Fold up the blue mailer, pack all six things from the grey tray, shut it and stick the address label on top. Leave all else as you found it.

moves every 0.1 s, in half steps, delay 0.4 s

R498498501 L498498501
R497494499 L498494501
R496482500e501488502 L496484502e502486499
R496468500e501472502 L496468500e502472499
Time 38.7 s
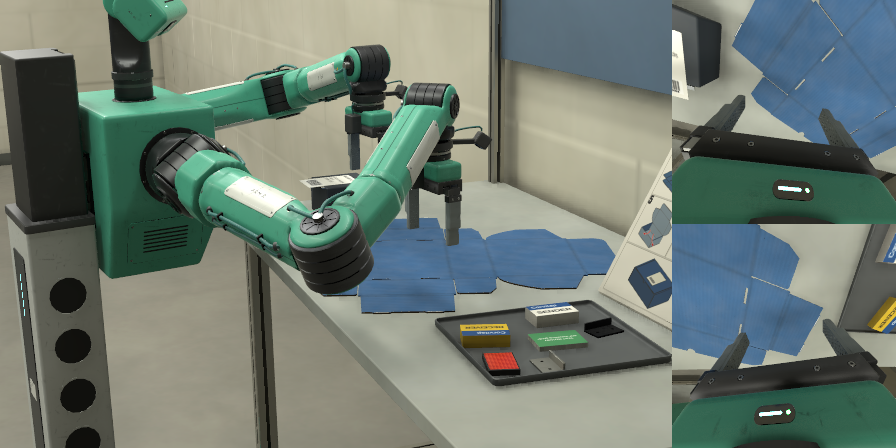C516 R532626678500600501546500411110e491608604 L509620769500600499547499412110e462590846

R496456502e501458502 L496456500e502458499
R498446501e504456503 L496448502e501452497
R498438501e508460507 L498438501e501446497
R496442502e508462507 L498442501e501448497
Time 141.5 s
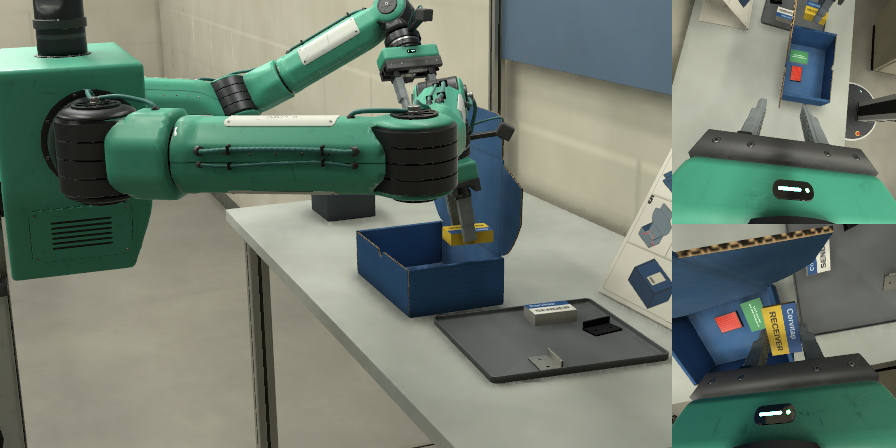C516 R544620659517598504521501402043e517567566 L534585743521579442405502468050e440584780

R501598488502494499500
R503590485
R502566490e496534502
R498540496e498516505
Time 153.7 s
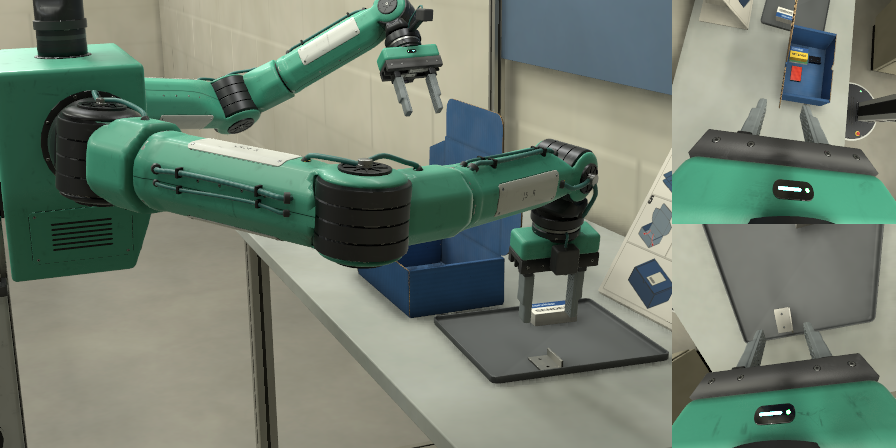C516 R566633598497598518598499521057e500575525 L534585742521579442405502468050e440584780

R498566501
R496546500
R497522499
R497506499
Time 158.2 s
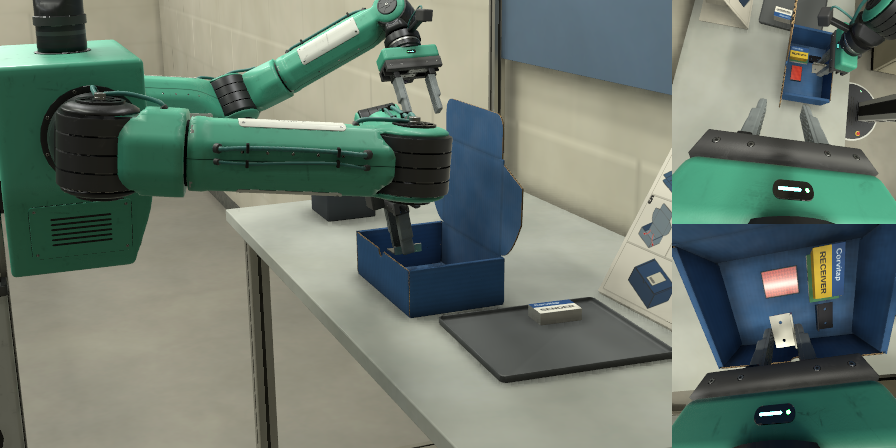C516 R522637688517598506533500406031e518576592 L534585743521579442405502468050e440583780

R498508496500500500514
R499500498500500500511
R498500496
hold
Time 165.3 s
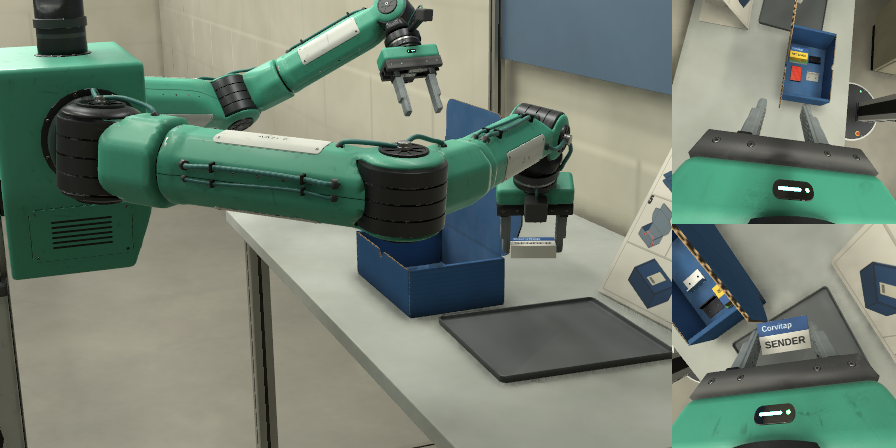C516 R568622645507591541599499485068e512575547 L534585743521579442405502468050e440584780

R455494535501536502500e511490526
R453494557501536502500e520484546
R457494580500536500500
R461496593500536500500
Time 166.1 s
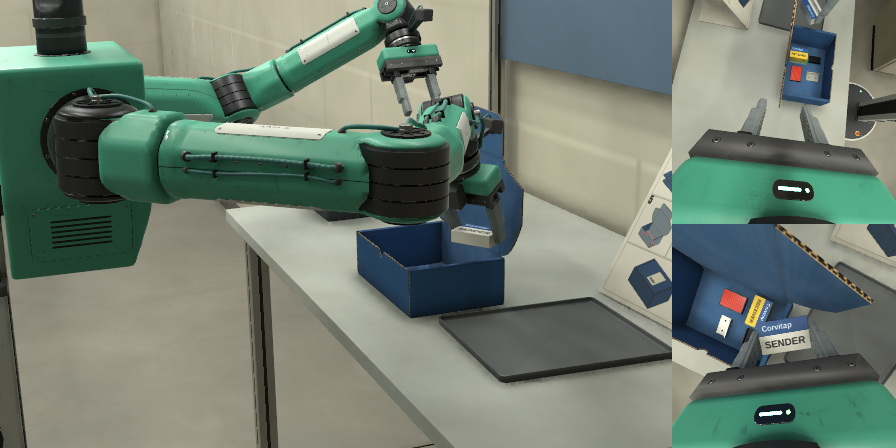C516 R549620659527591531577499436068e513570550 L534585742521579442405502468050e440584780

R468506589502536499500e504502614
R473522576500534500500e498512606
R483556545500528500500e495528571
R492586515502522499500
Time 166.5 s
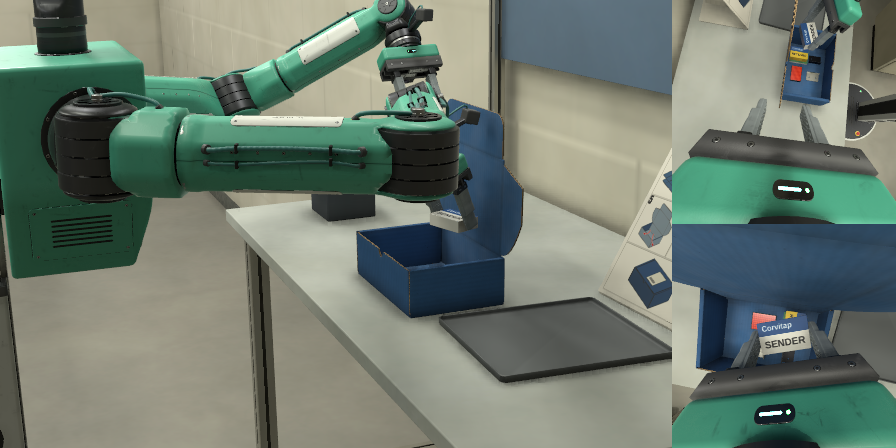C516 R543620680534591523557500418068e518570572 L534585743521579442405502468050e440583780

R497598499502514499500
R497592495
R498568496
R499538498e497518506
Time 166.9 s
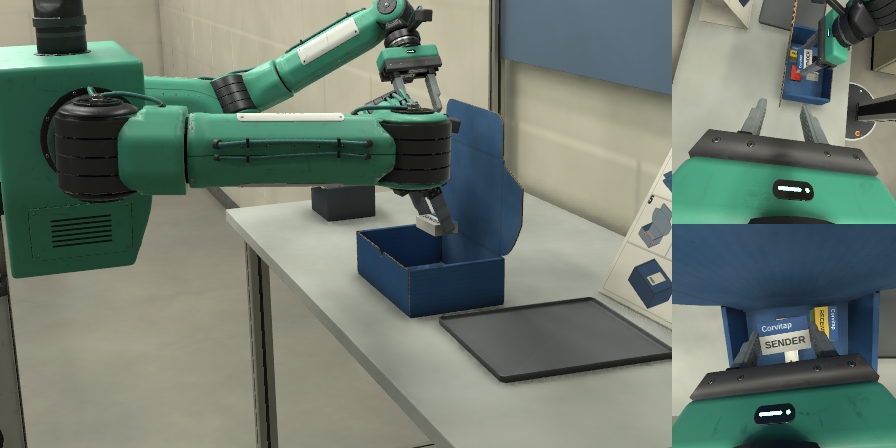C516 R538628694539591514536499407068e518572593 L534585743521579442405502468050e440584780

R497518499
R496506497500500500514
R498502496501500502511
hold
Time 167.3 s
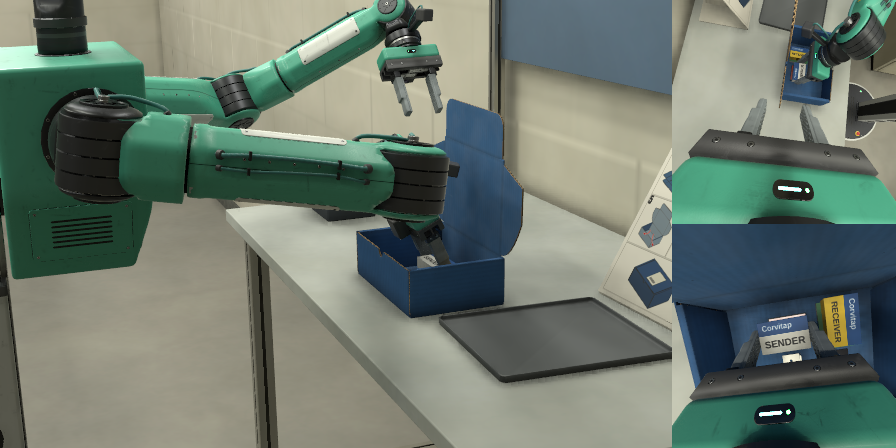C516 R538646694539591513532500405068e517583595 L534585743521579442405502468050e440584780

hold
R499492498
R498462496
R498430496
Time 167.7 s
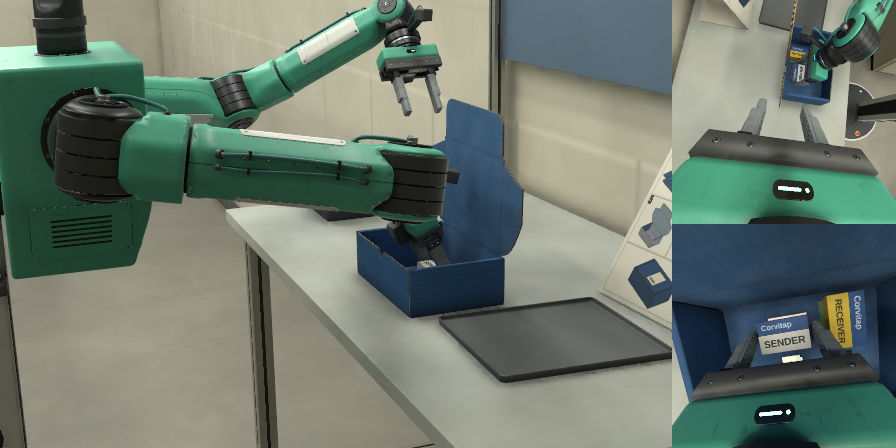C516 R538648694539591513532500405079e516583596 L534585743521579442405502468050e440584780

R498416496
R499414498e504456500
R499416498e504452503
R499420498
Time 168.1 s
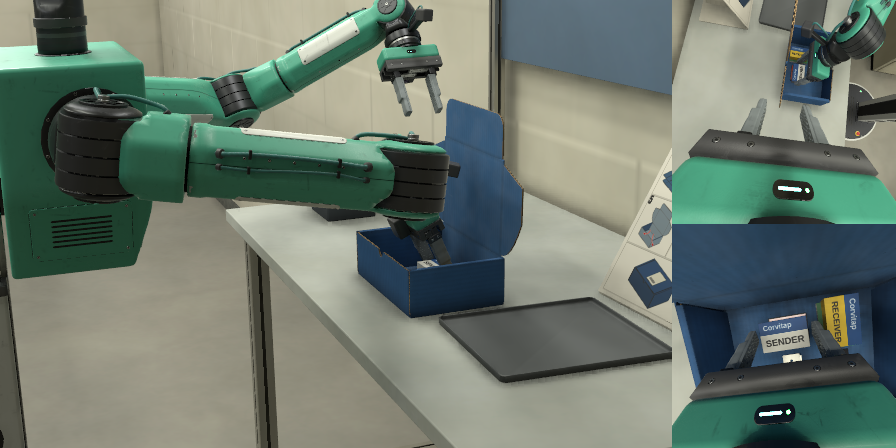C516 R538643694539591514532500405079e517582595 L534585743521579442405502468050e440584780

R498450496
hold
hold
hold
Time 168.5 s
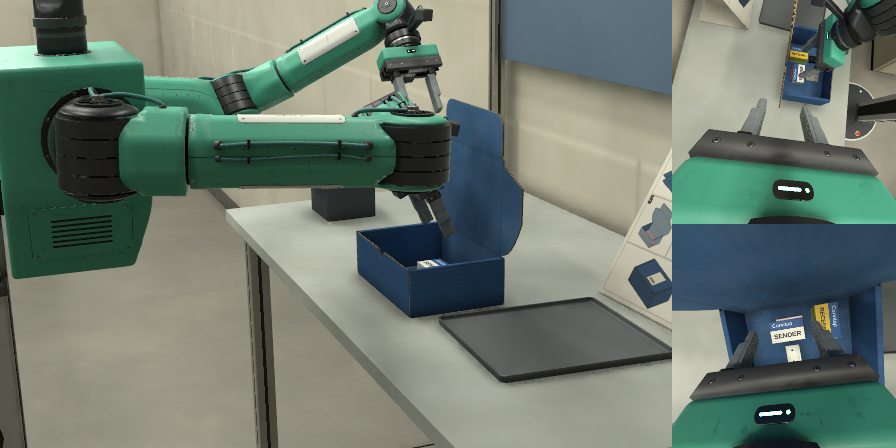C516 R538625694539591514532500405079e518573594 L534585743521579442405502468050e440584780

hold
hold
B495507500
B487519500
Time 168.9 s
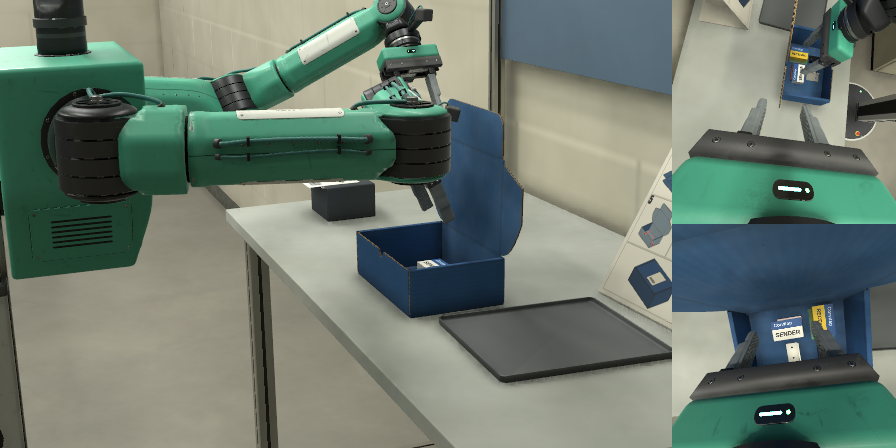C516 R538621694539591513532500405079e518569594 L534585743521579442405502468050e440584780

B479532500
B473541500
B469545500
R498498501 B469544500
B473540500
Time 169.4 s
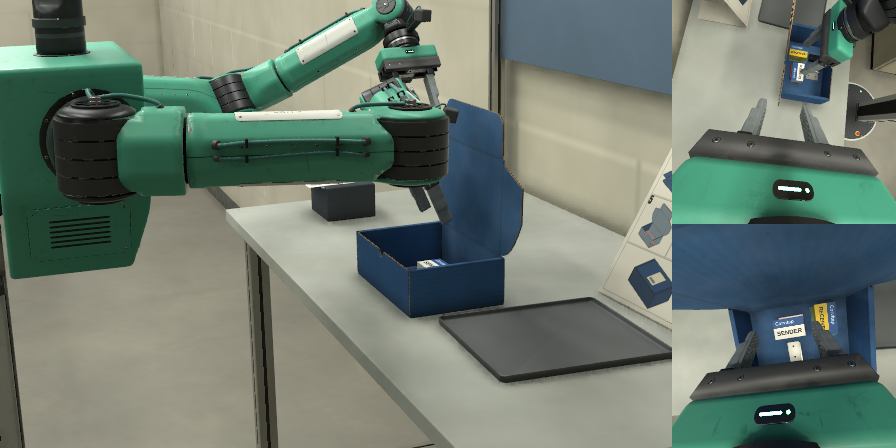C516 R536622696538591514532501405079e515570597 L532585744521579442405501468050e437584783

B480530500
B489517500
hold
hold
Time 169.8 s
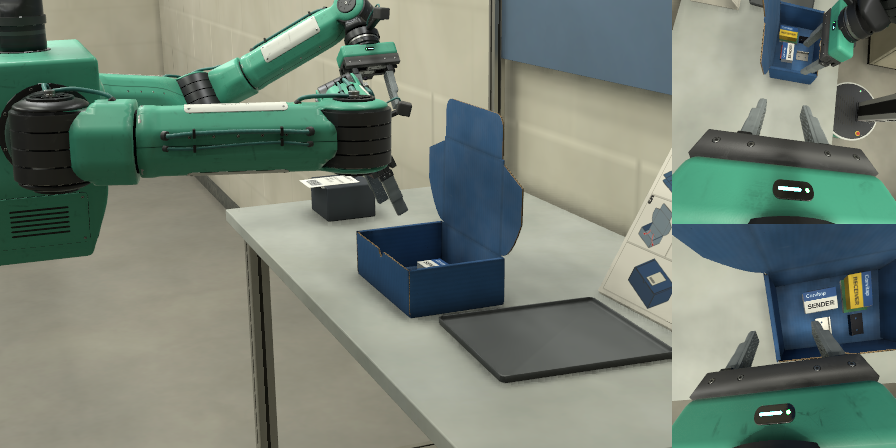C516 R517621711539591513533500405079e497569610 L513585759521579442405502468050e419584796

hold
hold
R491494505499500498500
hold
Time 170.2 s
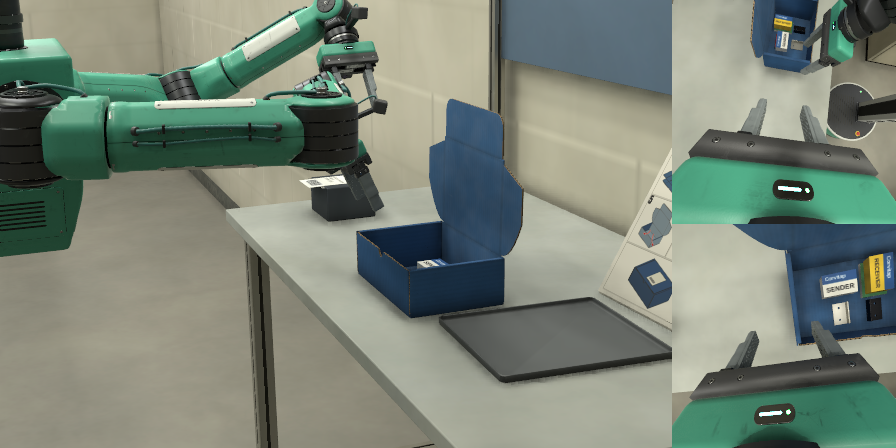C516 R509621717539591513532500405079e490570616 L506585766521578442405502468050e412584802

hold
hold
hold
hold
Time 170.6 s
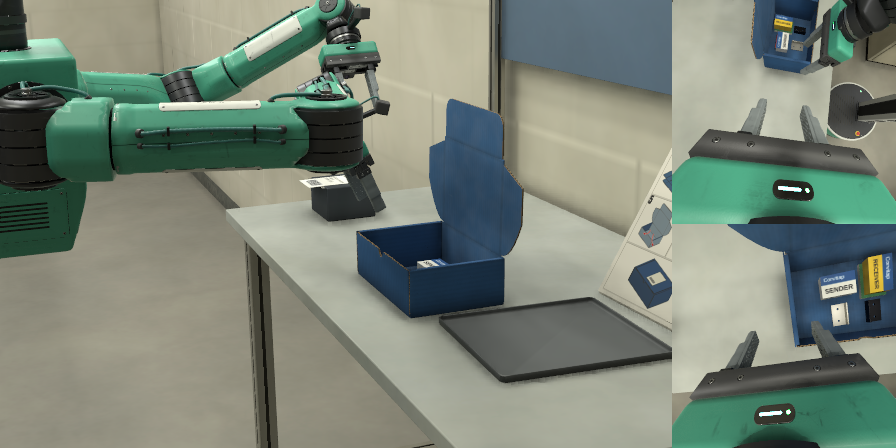C516 R510621716539591513532500405079e490569617 L506585765521579442405502468050e412584802

R510500463498500505500 L523496463
R522502427496500514500 L552496427501500502500
R530504404495502516500 L568496402
R530504404495502516500e500504428 L567494405501500502500
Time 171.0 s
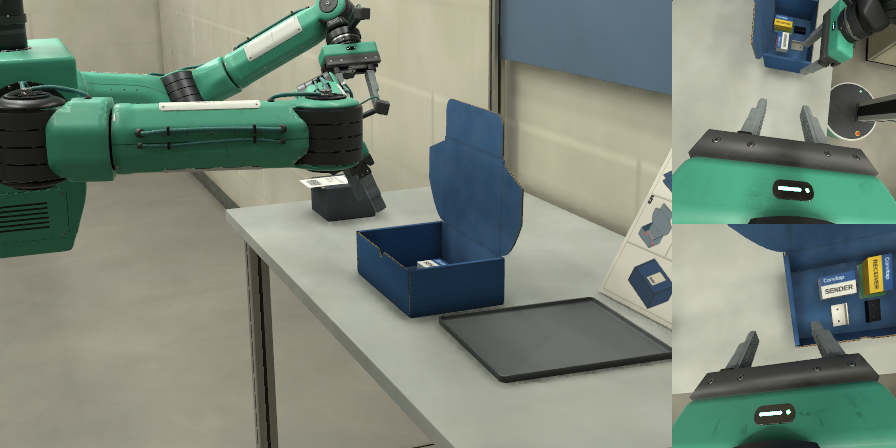C516 R510621716539591513532500405079e490569617 L506585765521579442405502468050e412584802

R525502412495500516500e497502431 L563494414498500501500
R524502414495500516500e496500437 L560494418498500501500
R526504413492502515500 L561496415
R526508418494502514500 L562494412501500502500
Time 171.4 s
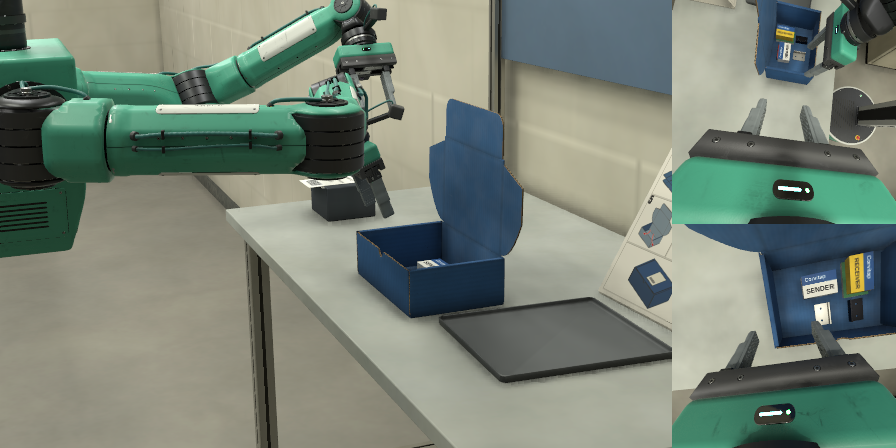C516 R514622704532594511532500405079e490571606 L515585753520579442405501468050e421582794

R517532448496500509500 L562494412
R508560480 L558496413
R496568502 L542496425e539466420
R484558504500500500500 L526498438e523472442
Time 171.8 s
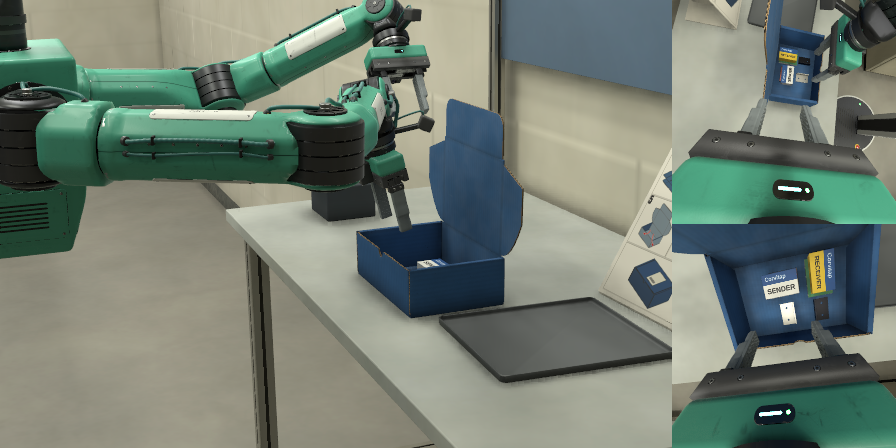C516 R520623686521598507531500405079e489570591 L529584735518579441405499469050e435578780

R470532500 L509496466e514484467
R462510497 L499498489
R474498498
hold
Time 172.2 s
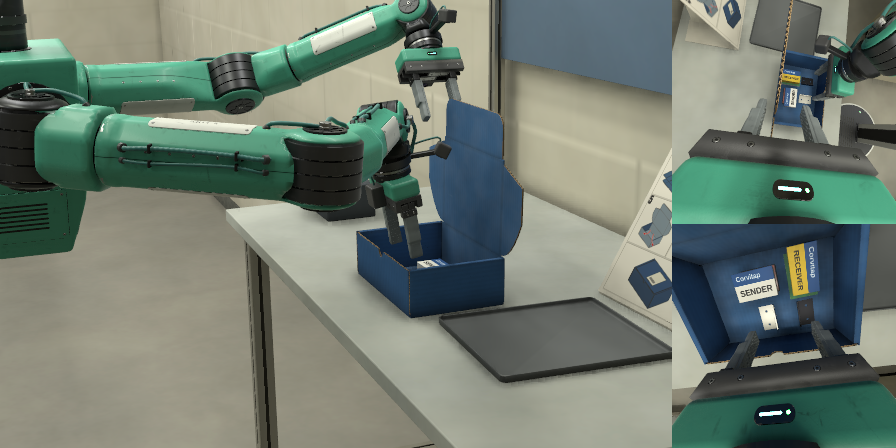C516 R522633679516598505531500405079e488576587 L542584717517579441405497469050e445570761

hold
L497498499500500500460
L496498500500500500460
R496498500 L496498500500500500460
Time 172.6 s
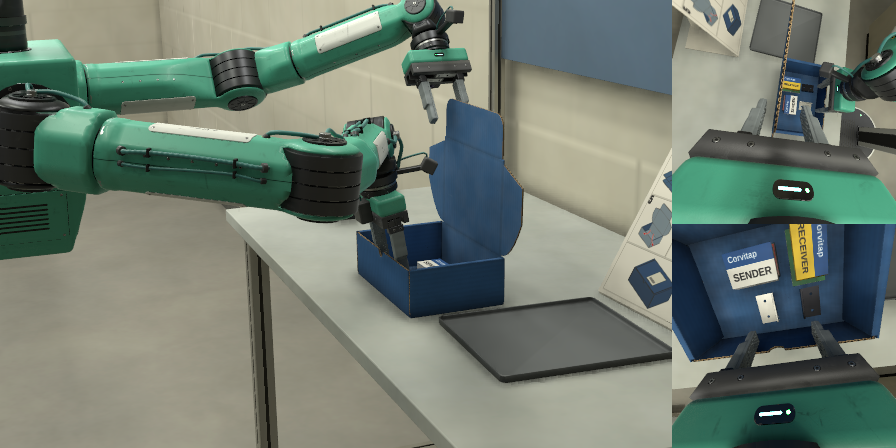C516 R517638679517598506531500405079e488579586 L544583712518579441405498469050e446569758

hold
hold
hold
hold
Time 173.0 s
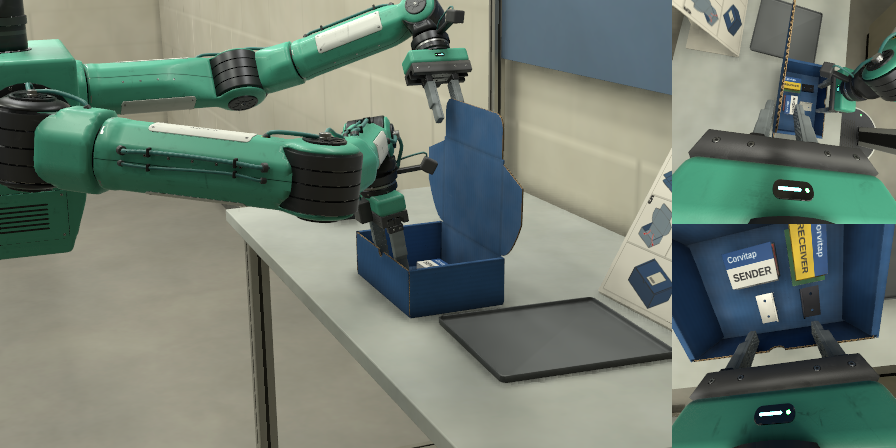C516 R517638679517598505531500405079e488579586 L544583712518579441405498469019e446569758

hold
L496498500501500497500
L493498499503500485500
L487498498507500471500
R498498501 L485498497511502465500
L486500496511502462500
L489500497511502462500
